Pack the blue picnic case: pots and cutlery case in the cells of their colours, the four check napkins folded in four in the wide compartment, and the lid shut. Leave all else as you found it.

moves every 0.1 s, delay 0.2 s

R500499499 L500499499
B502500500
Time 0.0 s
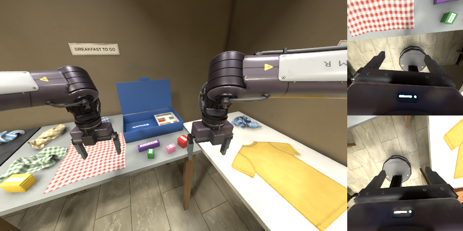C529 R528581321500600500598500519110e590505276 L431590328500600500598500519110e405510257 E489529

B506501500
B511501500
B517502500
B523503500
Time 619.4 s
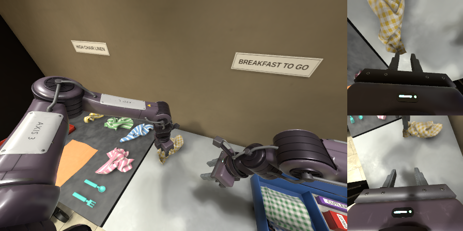C541 R531617302459587528557500582050e624542248 L487646338500600501563500422031e426542313 E512540

L497505497500483500500
L497505497500482500500
L497505498500482500500e501505501
L496506498500483500500
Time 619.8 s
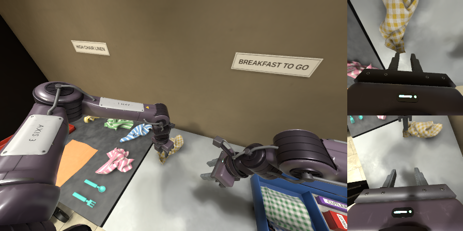C541 R531617302459587528557500582050e624542248 L486648338500600501581500441031e424545313 E512540

L497505498500483500500
L497505497500483500500
L497505497500483500500
L497506498500482500500
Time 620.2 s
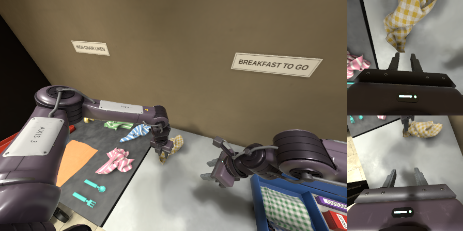C541 R531617302459587528557500582050e624542248 L484651337500600501594500465031e423548313 E512540

L497506498500482500500
L496505497500483499500e500504500
L497505498500483499500e500503500
L497506498500483500500e499509500
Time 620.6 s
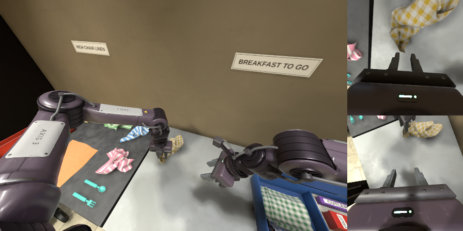C541 R531617301459587528557500582050e624542248 L483654337500600500600500492031e421552313 E512540

L498506497500483500500e494526498
L500504498500484499500e489547494
L498506499500487500500e489559489
L495508499500489500500e494553487
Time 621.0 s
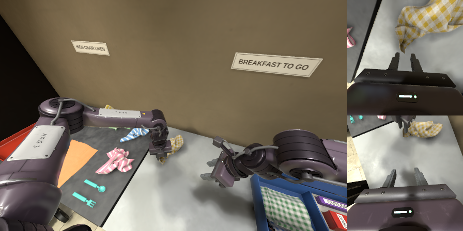C541 R531617302459587528557500582050e624542248 L483656336501600500598499519031e419557312 E512540

L496512498500494500500e500531492
L498512499e502509498
hold
L501500499
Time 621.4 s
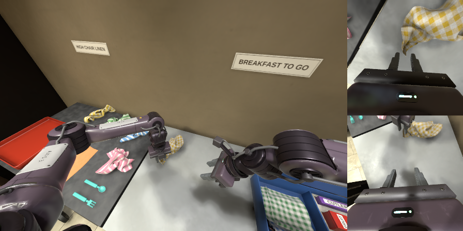C541 R531617301459587528557500582050e625542248 L481661336500600500595500531031e416577307 E512540

hold
hold
hold
hold
L501499499
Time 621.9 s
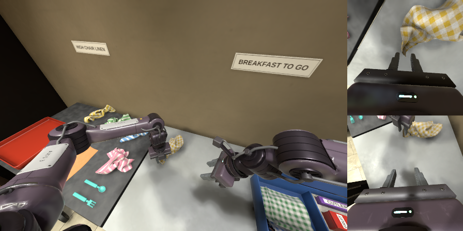C541 R531617302459587528557500582050e624542248 L481662336501600500595499531031e416578307 E512540

hold
hold
L499505499e503498502
L499511499e504496503
L500514499e506499503
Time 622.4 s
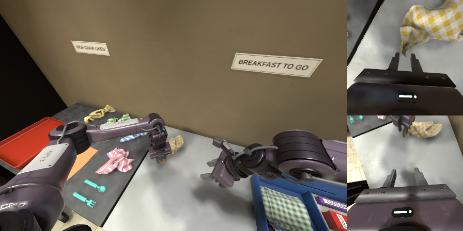C541 R531617302459587528557500582050e624542248 L482662336501600500595499531031e416578307 E512540

L500514498500501500500e505504501
L500513498
L499512498
L499507498
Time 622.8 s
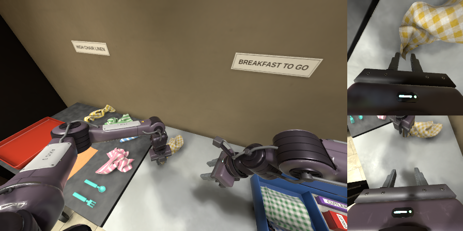C541 R531617302459587528557500582050e624542248 L482668336500600500595500531031e417577308 E512540

hold
hold
L499499499500500500470
hold
hold
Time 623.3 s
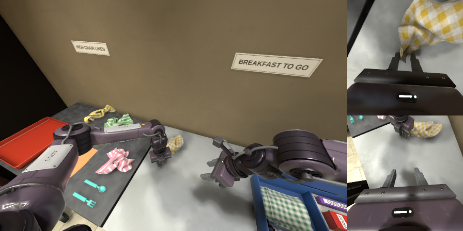C541 R531617302459587528557500582050e624542248 L481671335500600500595500530031e417579308 E512540

hold
hold
hold
hold
hold
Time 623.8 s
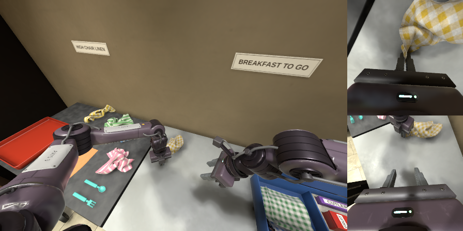C541 R531617302459587528557500582050e624542248 L481671335500600500595500530002e417579308 E512540

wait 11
Re501511502
Re503521502
Re501523503
R500500499e502522502
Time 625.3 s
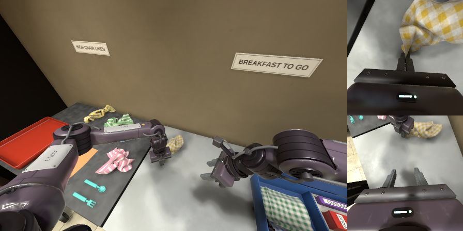C541 R531617302459587528557500582050e625544248 L482671335500600500595500530002e417579308 E512540

Re501520502
Re500520503
Re499522503 Le503501501
Re498522503
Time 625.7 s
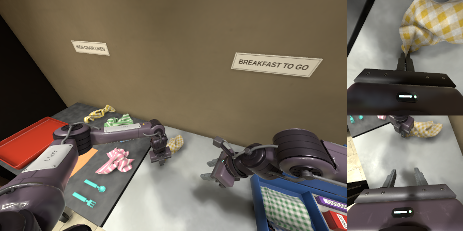C541 R531617302459587528557500582050e626553249 L481671335500600500595500530002e417579308 E512540

Re497522503
Re496523503
Re495524503
Re495522503
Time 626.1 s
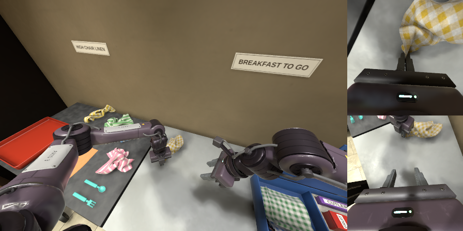C541 R531617302459587528557500582050e625563250 L481671335500600500595500530002e417579307 E512540

R500499499502500501500e498516497 L500492501500502500500
R500499499503501503500 L500482504500504500500
R500499499504501505500 L500476505501505500500e502485505
R500498499504501505500 L500476504500506501500e502480506
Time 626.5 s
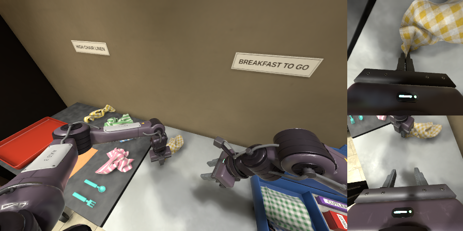C541 R531617301458586530557500582050e624572249 L482669336500600500596500528002e417578307 E512540

R500498499504501505500 L500476504500506501500e505479507
R499499500504501505500 L501476505500506500500e504477506
R500499500503502504500 L501474506500508500500e505474506
R500498499503502503500 L502472506500511500500e508470507
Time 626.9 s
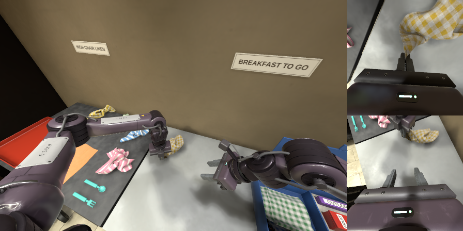C540 R531616302452580535559500581050e627572241 L482659338500600500598500520002e417570310 E512540

R500498500503501504500 L504471506500513500500e508468506
R501498500503501504500 L505471507500513500500e511466504
R501499499503501503500 L505471507500513500500e510466502
R500499499503501503500 L504470507500514500500e511467500
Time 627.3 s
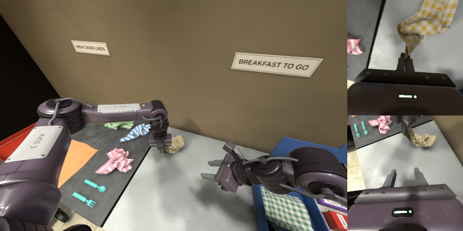C541 R531616302448576540561500579050e629572234 L483646342500600500600500502002e419557312 E512540

R500498500503502504500 L504470506500514500500e510468498
R500498500503502504500 L504470507500513500500e510474498
R499499499503501504500 L504471506500513500500e510476497
R499498500503501503500e500503489 L504471505500513500500e511475495
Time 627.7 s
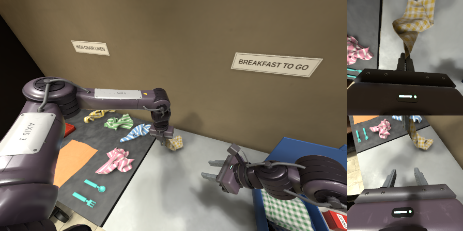C541 R532615303445571545563500578050e630570228 L485633345500600501598500481002e423542312 E512540

R499498500503501503500e498513490 L505471502500514500500e511478496
R499499499502500503500e495522490 L505472499500516500500e510476494
R500499499502500502500e493528490 L504472497500517500500e510476492
R501498500502501502500e491530490 L505471496500517500500
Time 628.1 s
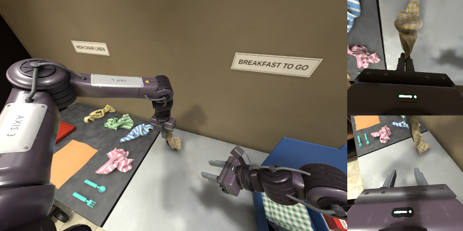C541 R532615303442566548564500577050e630571223 L488620347500600500592500461002e426531310 E512540

R500498500502501502500e491529490 L505471496500517500500
R500499500502501502500e491524491 L505472496500517500500e509482493
R500499500502501502500e491521491 L505472496500517500500e511478489
R500498500502501502500e491519491 L505472496500516500500e511478489
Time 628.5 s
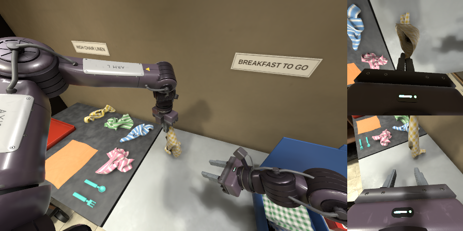C540 R532615303440562550564500577050e627583218 L490608346500600500578500438002e429521306 E512540

R500498500502501502500e491517491 L505472495500516500500e510483490
R500499500502501502500e492515492 L505472496500517500500
R500499499502501502500e492513492 L504472496500517500500
R500498500502501502500e492512493 L504472495500517500500
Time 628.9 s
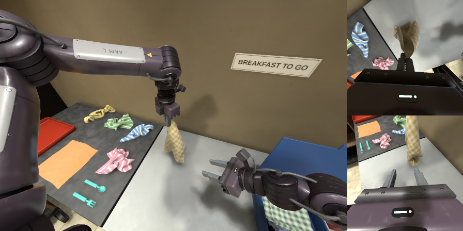C540 R533614304439559553565500576050e623591213 L493596345500600500560500420002e432512301 E512540

R499498500502501502500e491512493 L504473494500517500500e513480484
R499498500502501502500e490514492 L504473493500516500500e513479482
R500498499502501502500e489515492 L503473492500516500500
R500498500502501502500e488515493 L503474491500517500500
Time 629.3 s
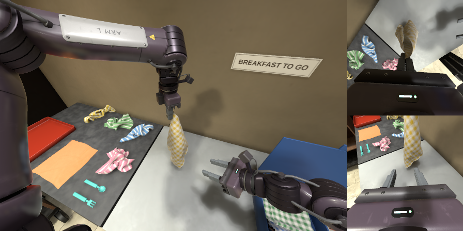C540 R533614304438555556567500575050e619596209 L495583343500600500537500407002e436504295 E512540

R499498500502501502500e489513493 L503474492500517500500
R499498500502501502500e490511493 L503474492500516500500
R499498500502501502500e491510495 L503474491500516500500
R499498500502501502500e491509494 L503474491500517500500
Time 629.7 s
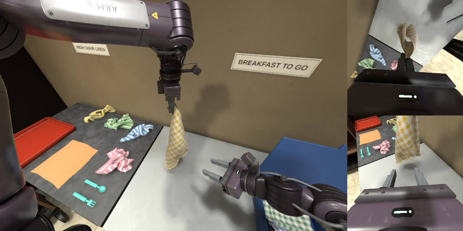C540 R533613305437551558568500574050e614602205 L497572340500600500512500401002e439497288 E512540

R500498500502501502500e492508493 L503474491500517500500
R500498500502502502500 L503473492500517500500
R500498500502502502500 L502474492500517500500
R499498500503501502500 L502474492500516500500
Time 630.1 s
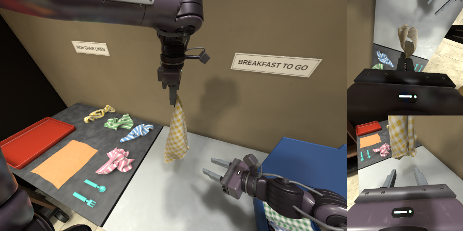C540 R533613305436547561569500572050e610606202 L499560336500600500486500401002e444492281 E512540

R499499500 L501482494500511500500
L500493497500505500500
hold
hold
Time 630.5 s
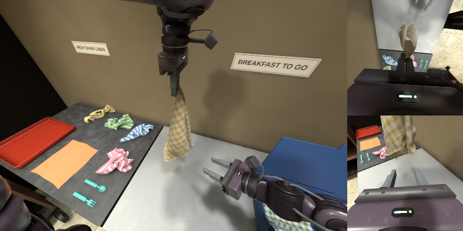C540 R533612306436544563570499571050e607607199 L501551334500600501466500406002e449488273 E512540

L498500499
hold
hold
hold
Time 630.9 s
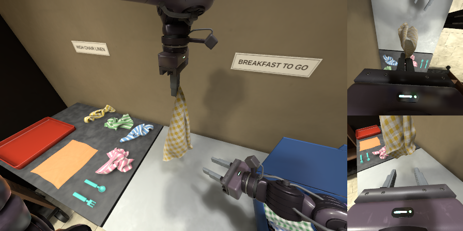C540 R534612306436544563570500571050e608607198 L501551334500600500466500406002e450488273 E512540

hold
hold
hold
L498500499
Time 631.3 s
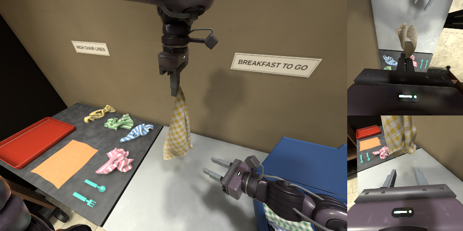C540 R534612306436544563570499571050e608607198 L501551334500600500466500406002e450488273 E512540

L497500499
hold
L498500499
hold
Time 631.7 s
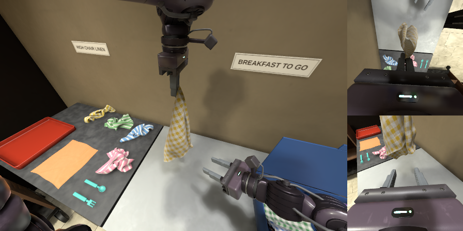C540 R534612306436544563570499571050e608607198 L500551334500600500466500406002e449488273 E512540

hold
hold
hold
hold
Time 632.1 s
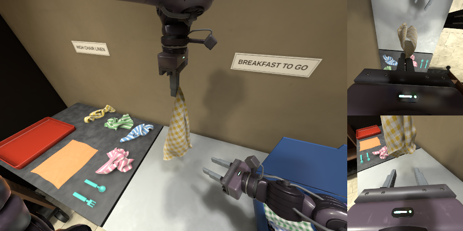C540 R534612306436544563570500571050e608607198 L500551334500600500466500406002e449488273 E512540

hold
hold
hold
hold
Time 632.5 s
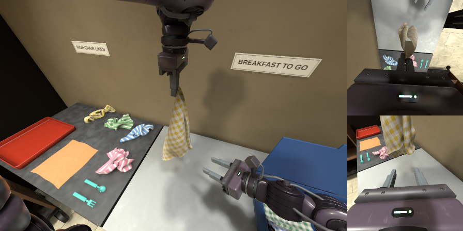C540 R534612306436544563570500571050e608607198 L500551334500600500466500406002e449488273 E512540

hold
hold
hold
hold
